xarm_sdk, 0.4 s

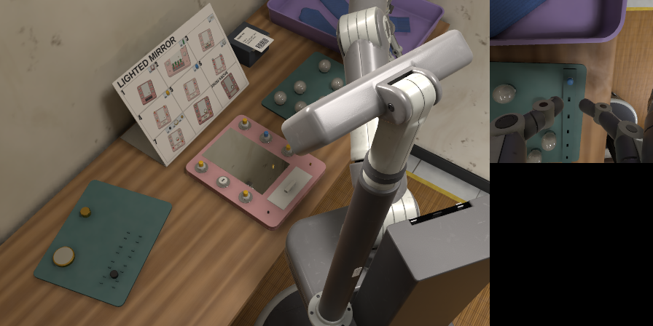R 681 -316 122, -6 -3 -100, -85 -52 7, 21, tips 0 -23 175, 30 116 165, 0 21 178, -30 124 157. Base. Camera -357 430 1270, 55 -18 -81, -31 -95 0
arm.set_servo_cartesian([681.0, -316.0, 122.0, 176.2, 0.6, -58.4])
arm.set_gripper_position(119)
arm.move_thumb(0.0, -23.3, 175.5)
arm.move_index(30.3, 115.6, 164.7)
arm.move_middle(0.0, 21.4, 177.8)
arm.move_ring(-30.3, 124.4, 157.1)
base.move(0.0, 0.0, 0.0)

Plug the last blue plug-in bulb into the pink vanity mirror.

arm.set_servo_cartesian([683.6, -325.1, 113.2, 176.6, 0.2, -60.2])
arm.set_gripper_position(118)
arm.move_thumb(0.0, -23.5, 175.4)
arm.move_index(30.3, 123.1, 158.8)
arm.move_middle(0.0, 21.5, 177.8)
arm.move_ring(-30.3, 124.6, 157.5)
